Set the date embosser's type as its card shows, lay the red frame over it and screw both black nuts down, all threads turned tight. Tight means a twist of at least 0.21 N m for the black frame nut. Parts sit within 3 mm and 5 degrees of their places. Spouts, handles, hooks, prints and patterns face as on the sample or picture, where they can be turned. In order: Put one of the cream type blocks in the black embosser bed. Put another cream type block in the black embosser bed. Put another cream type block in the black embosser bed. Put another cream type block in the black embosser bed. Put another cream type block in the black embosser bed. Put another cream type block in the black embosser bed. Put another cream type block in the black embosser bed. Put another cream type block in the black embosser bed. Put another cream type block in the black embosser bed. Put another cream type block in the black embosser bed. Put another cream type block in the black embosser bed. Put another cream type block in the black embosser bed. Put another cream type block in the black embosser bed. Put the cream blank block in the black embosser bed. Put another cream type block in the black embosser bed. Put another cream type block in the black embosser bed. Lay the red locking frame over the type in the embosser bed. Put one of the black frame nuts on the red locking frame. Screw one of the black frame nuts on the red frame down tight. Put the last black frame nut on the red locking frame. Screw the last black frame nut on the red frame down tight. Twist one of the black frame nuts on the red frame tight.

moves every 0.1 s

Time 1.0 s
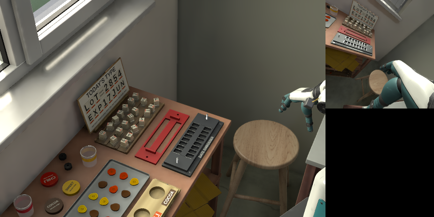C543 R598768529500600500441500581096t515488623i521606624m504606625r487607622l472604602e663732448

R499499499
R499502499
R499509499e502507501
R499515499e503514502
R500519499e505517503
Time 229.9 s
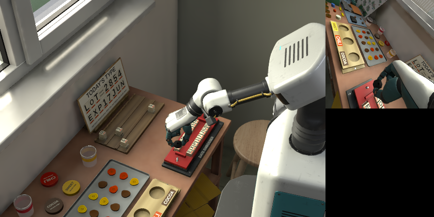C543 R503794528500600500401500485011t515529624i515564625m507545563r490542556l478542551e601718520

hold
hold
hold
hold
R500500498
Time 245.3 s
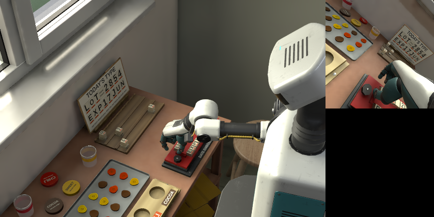C543 R501809534500600500408500540018t514525624i515572625m506544574r490540566l478539559e597751496

R510503483
R501505483
R494505487
R487502489
R483500490t502502501
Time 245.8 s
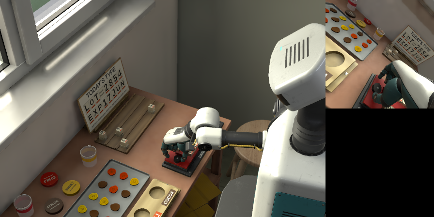C543 R500811527500600500408500540027t512516624i515572625m506544574r490540566l478539559e597754490

R480499496t504504501
R480499506t504508500
R487499515t502512499
R496498521t498514499
R505495521t493512498
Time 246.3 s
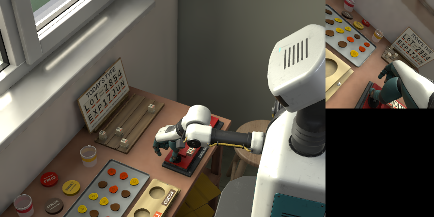C543 R494811531500600500409500540016t524527624i515572625m506544574r490540566l478539559e590758489

R512493518
R517493508t492499500
R518493498t496496500
R515498488t499494501
R510502483
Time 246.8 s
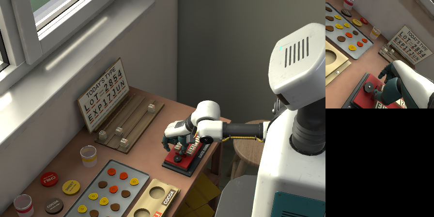C543 R502809532500600500408500540019t514524624i515572625m506544574r490540566l478539559e598750496

R502506483t502497501
R494506487
R487503489t501499500
R482500490
R480498497t502504499
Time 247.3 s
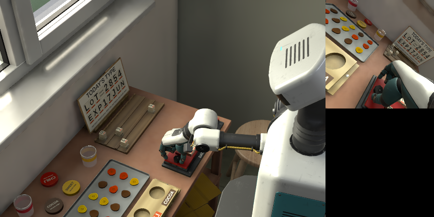C543 R498811526500600500408500540029t513514625i515572625m506544574r490540566l478539559e596756488

R480498506t503508499
R487498515t502511499
R495497521t498515499
R502494522t493519498
R507491520t488524498
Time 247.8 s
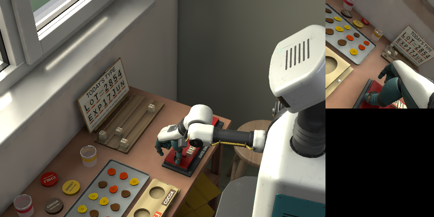C543 R496811531500600498409501541036t534507624i515572625m506544574r490540566l478539559e591756490

R512489515t481527498
R515489508t476528497
R516495500t472529496
R511503491t477526495
R501506485t494506498
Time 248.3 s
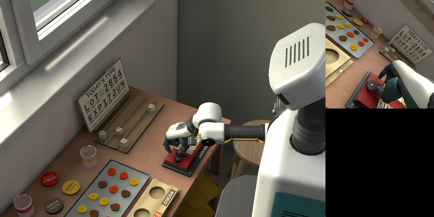C543 R503810531500600500409500540005t509538620i515572625m506544574r490540566l478539559e599750495

R493505484t503489503
R487503486t506483504
R483503487t509482505
R481504493t514486504
R481505502t519493503
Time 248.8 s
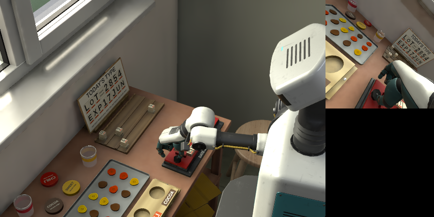C543 R496810528501600501408500539030t499513622i515572625m506544574r490540566l478539559e593757488

R484502510t524500503
R491497510t528508502
R513494500t528517501
R533491488t524524500
R530493486t513523498
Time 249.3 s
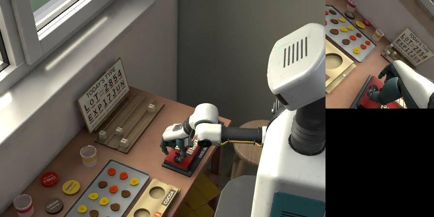C543 R502807528501600500408501540022t530521624i515572625m506544574r490540566l478539559e598753493

Rt495508499
Rt488499500
Rt487495501
Rt491496501
hold
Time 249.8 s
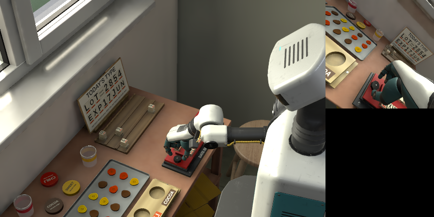C543 R503807527500600500408500540021t516522625i515572625m506544574r490540566l478539559e602750494

R500498499500498500500t498501500
R500498499500488500500t500506499i500495499
R500499499500477500500t500502500i500498500
R500500500500472500500t500505499i500496499
R500501500500472500500t500498500i500501500
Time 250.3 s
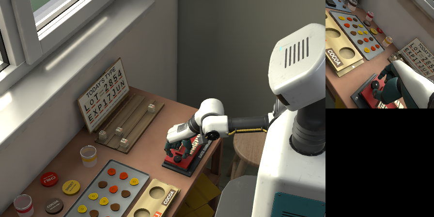C543 R504808527500600500401500510015t515526624i516569625m506544574r490540566l478539559e602744501

R499502500500482500500
R499502499
R500505498
R500507498
R500506499
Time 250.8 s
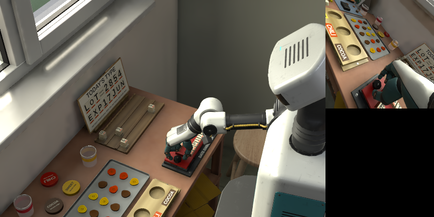C543 R504810527500600500400500499019t515523624i516571625m506544574r490540566l478539559e601743503

R499504500
R499502500
R499500499
hold
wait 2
Rt500505500i500497500
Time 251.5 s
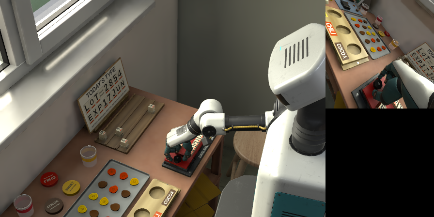C543 R503812527500600500400500499019t515523624i516571625m506544574r490540566l478539559e600744502

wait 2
Rt499504500i499497500
Rt499499500
Rt500498500i499500500
Rt501515496i502487497m500500499r500500499l501500499
Rt503531489i505473490m500500497r500500497l501500497
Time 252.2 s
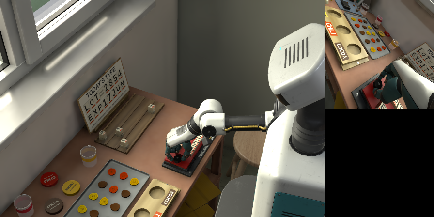C543 R503812527500600500400500499011t515529624i515566625m506543573r490540565l479539559e600744502

Rt503527490i504476491m500500497
R500498499500504500500t502524491m500500497r500500497l501501497
R499498499500509500500t504528489i502474489m500500497r500500497l501501497
R499498499501517500500t504520493i502481493m500500497
R500498499501525500500t504517494i502484495m500500497r500500497l500500498
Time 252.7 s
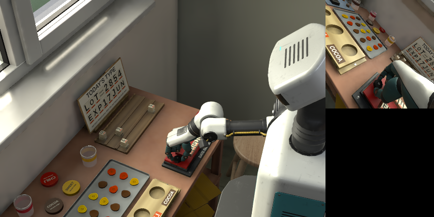C543 R504812527500600500401500516010t514530624i515565625m506544568r490540560l479540554e601747499

R500499499500533500500t504518494i503485495m500500497l500500498
R499499499500538500500m500500497r500501497l500500498
R499498499500542500500i502484495m500500497l500501498
R499498499501542500500t505522493i502480493r500501498
R499498500501540500500t509525491i503476491m500501498r500501499l500501499
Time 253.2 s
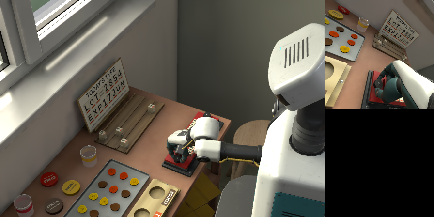C543 R503812527499600500434500575009t510531623i516565625m506544564r490541557l478541551e596760480

R499498500501536499500t511529488i504473488l500501499
R500498500500531499500t512533485i505470486m500501499r500501499
R500498499500526500500t513537482i504467483r499501499
R500498499500520500500t515538481i505465482
R500498499501514499500i506466483
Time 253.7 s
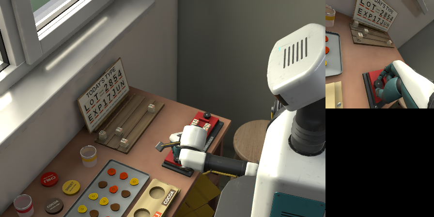C543 R503812527499600500474500597008t509531623i517564624m506545563r490542556l478542551e584767469

R500498499500508499500r500501500
Rt517539480
hold
hold
R501498499501499500500t509521493i502481493
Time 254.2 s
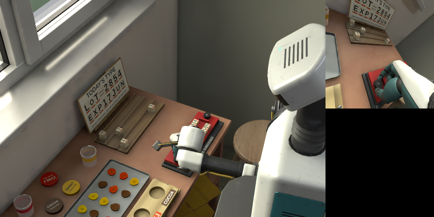C543 R503812527500600500478500597008t509531623i516564624m506545563r490543556l478542551e581768468

R501498499501497500500t499500500i500499500
R500498499500493500500t500498500i500502500
R501498499500486500500t500496500i500504500
R501499500500475500500t501497500
R501499500500465500500i500502500
